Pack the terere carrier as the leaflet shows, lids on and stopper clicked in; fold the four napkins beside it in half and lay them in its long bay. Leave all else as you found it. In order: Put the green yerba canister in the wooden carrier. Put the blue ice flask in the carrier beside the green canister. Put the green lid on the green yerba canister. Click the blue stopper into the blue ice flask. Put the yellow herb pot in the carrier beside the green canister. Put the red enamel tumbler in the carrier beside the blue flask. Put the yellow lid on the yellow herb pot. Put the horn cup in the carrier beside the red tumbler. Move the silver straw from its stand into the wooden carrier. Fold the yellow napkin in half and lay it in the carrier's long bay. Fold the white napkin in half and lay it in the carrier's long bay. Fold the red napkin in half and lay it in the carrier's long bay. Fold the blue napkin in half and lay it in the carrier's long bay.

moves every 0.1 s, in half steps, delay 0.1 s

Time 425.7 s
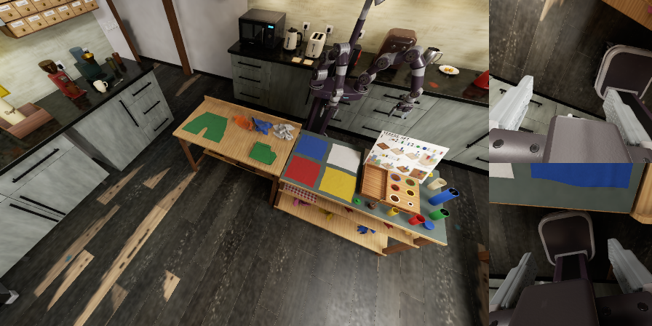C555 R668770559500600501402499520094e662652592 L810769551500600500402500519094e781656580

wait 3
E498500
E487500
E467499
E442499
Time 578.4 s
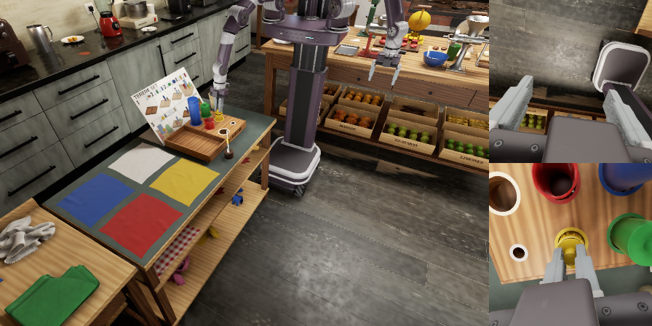C541 R462709605489598482413500549016e494594643 L666651571500600500413500549094e646540610

hold
R500502502
hold
hold
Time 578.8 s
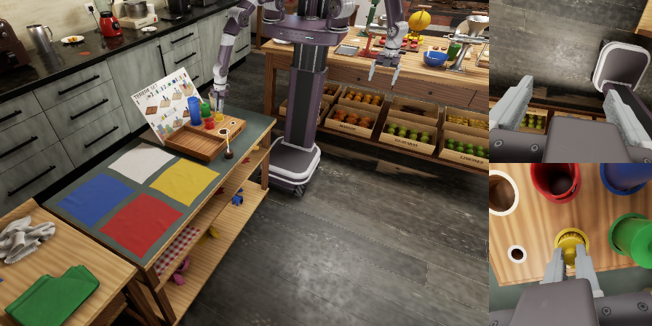C541 R462710605489598482413499549016e494595643 L666651571500600500413500549094e646540610

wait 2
R500500502
R500502502
R502502502
hold
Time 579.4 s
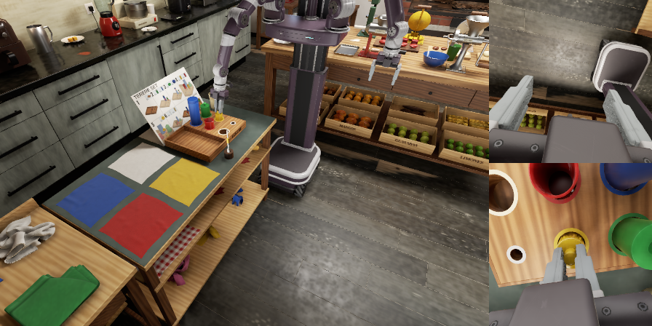C541 R462711605489598482413499549016e494596643 L666651571500600500413500549094e646540610

R502500502
hold
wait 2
R500502502
R500504502
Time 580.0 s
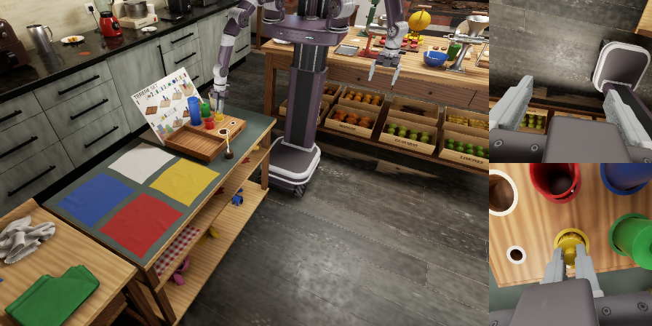C541 R462711605489598482413499549016e494596643 L666652571500600500413500549094e646540610

hold
R501506504
R501508504
hold
hold
